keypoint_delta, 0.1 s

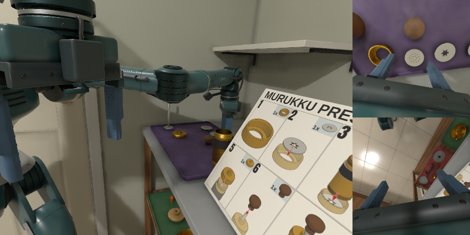R -116 100 213, 0 100 0, 53 0 85, 110. L 204 260 737, 1 100 0, 7 0 100, 74. Camera 330, 1 28 96, 100 -3 0

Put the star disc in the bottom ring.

R500500500 L490505542509500501489501504
